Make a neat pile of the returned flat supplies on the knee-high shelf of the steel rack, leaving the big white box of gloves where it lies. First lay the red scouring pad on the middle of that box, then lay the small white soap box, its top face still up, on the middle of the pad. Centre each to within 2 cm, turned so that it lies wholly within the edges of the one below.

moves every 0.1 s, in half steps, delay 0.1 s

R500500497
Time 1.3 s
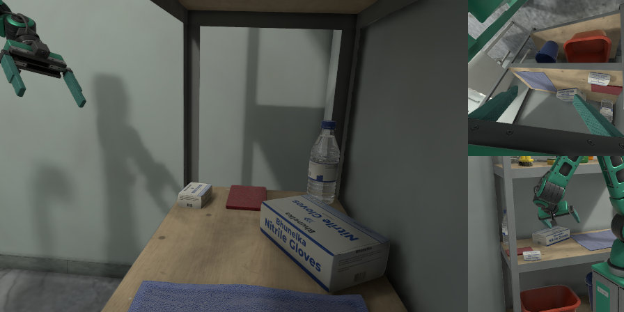C515 R391522438557558442556523579128e323403431

R504498499504500499500
R512496498509498498500
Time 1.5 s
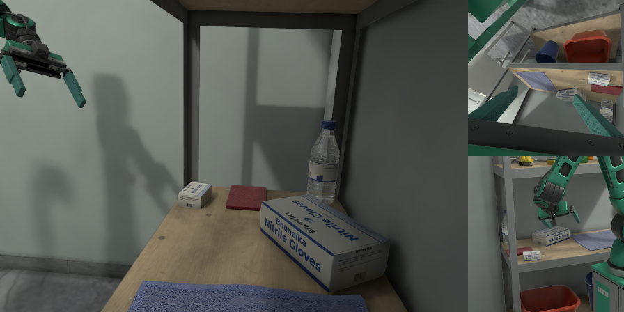C515 R391522438557558442556523579128e323404431

R522494498515498496500
R533494502521498494500
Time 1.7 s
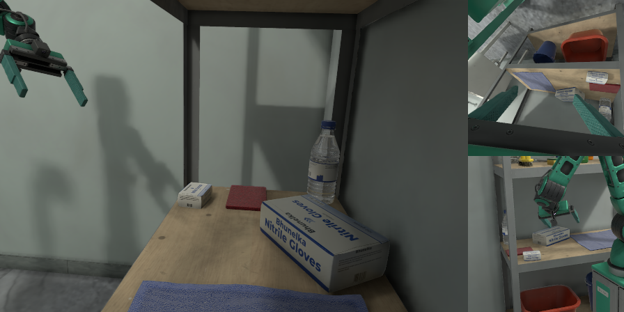C515 R393521438558560445556519581128e322403429

R542494504528498490500
R548496505534500491500
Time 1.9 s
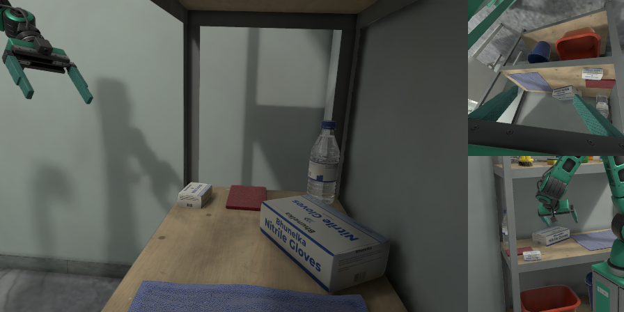C515 R397521439561563451556510582128e322402424

R549500504536500491500
R552502504536502491500
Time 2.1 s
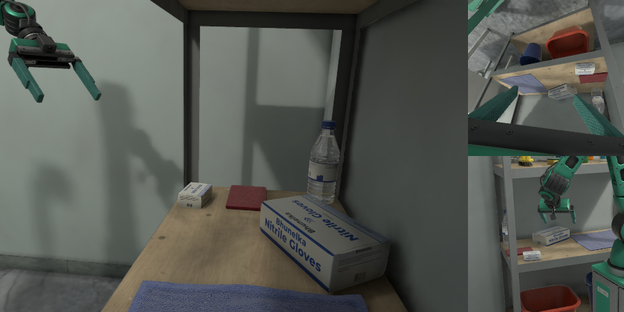C515 R404521439563567461557494582128e322400415

R552504507536504491500
R550508508538506492500
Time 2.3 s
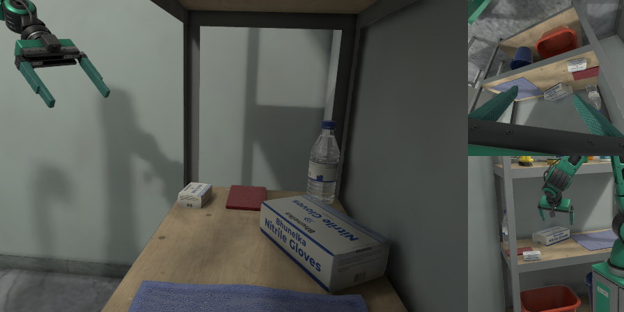C515 R408521440565569467557485580128e322399412

R551512505536508494500
R549514506536508494500
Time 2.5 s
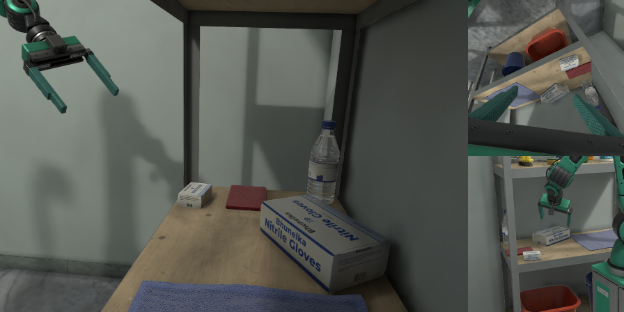C515 R415523441566572477560469574128e322399408

R549516506536510494500
R546520506535510495500
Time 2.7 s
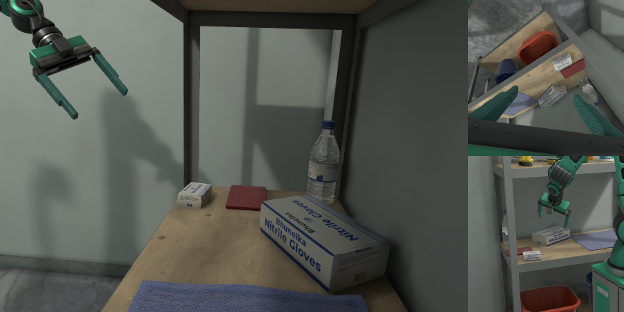C515 R419524442567572483561460569128e323399408

R548524508535512495500
R546526506536512496500
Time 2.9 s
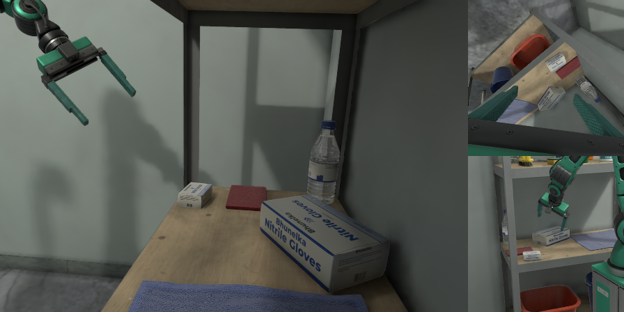C515 R424527443568573489563451560128e324399408

R545526507536512496500
R546528506537512498500
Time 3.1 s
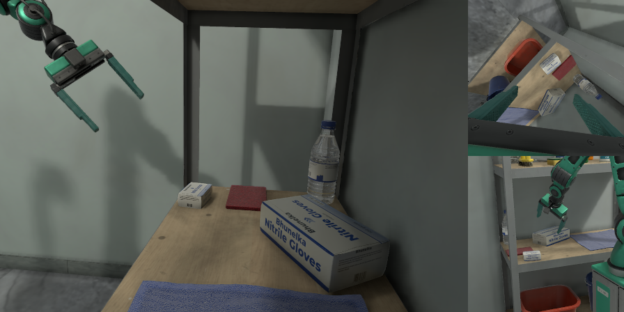C515 R430531444568573497565441547128e328400411

R546532506536512499500
R546532506536512499500
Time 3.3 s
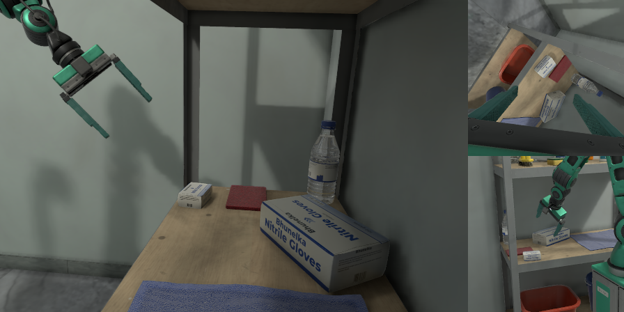C515 R435534445569573503567435535128e332401414

R548534508536510499500
R549536506535510502500
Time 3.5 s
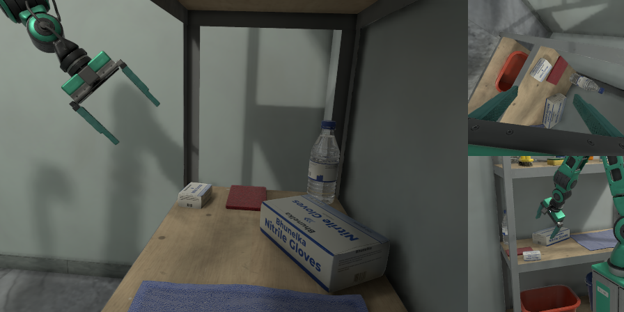C515 R441538446569571510568431523128e338402417

R549538506537508504500
R549538506536508506500
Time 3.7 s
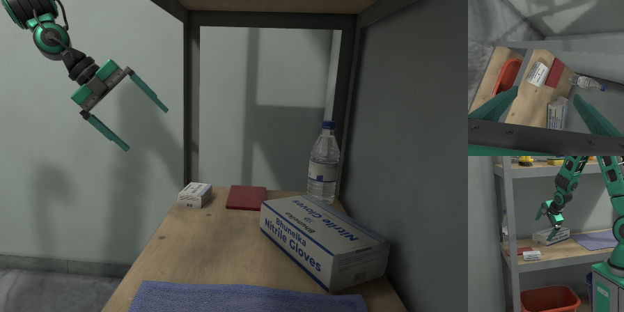C515 R445541447569571515569430514128e341403418

R553538505538506508500
R552538507536504509500
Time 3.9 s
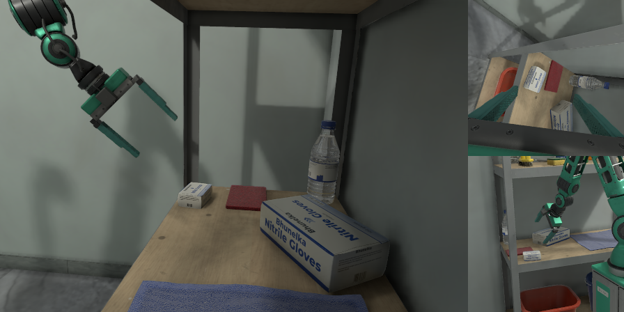C515 R450546448568570522571430502128e349406421

R556538506534504511500
R556540506534504513500
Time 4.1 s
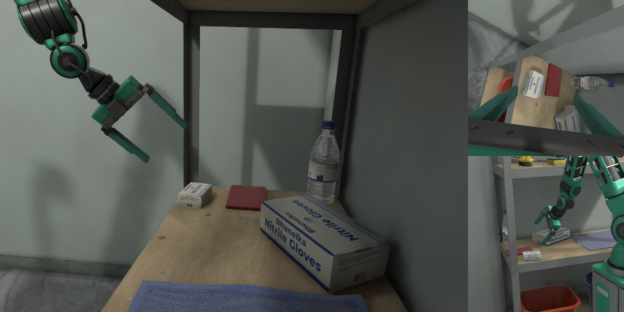C515 R456550449566569530574433491128e359410422

R558540507533500515500
R560538507532498517500
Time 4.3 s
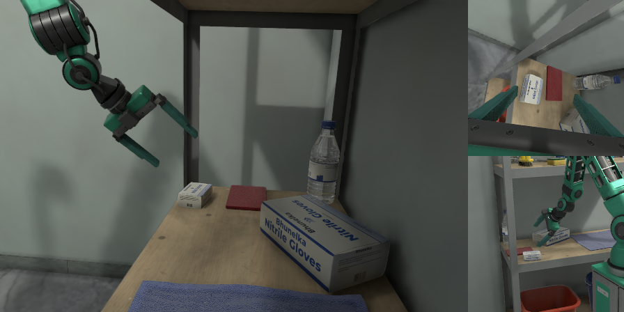C515 R463554450563568537577439482128e370415421

R563538508532498520500
R563538508531496522500
